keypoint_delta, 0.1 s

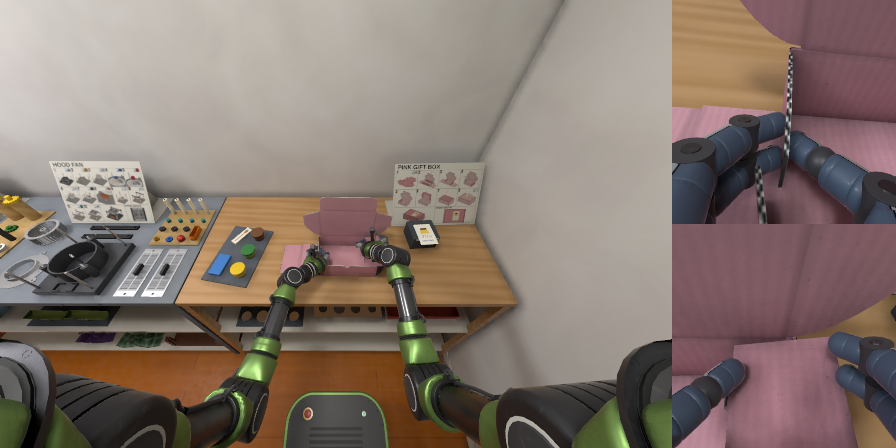R 153 749 589, 14 57 81, 98 -20 -3, 54, tips 0 -33 144, 12 36 147, -12 40 147. L -75 790 563, 3 46 89, 100 0 -4, 0, tips 0 8 144, 12 -6 147, -12 -6 145. Base. Head 0 48. Camera 840, 0 74 67, 100 0 0

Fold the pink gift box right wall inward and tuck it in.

R500531506507517488514507488t500495502i500500500m500491500 L500512496501494503501494503t500474484i500523487m500521489 B500500500 E501500
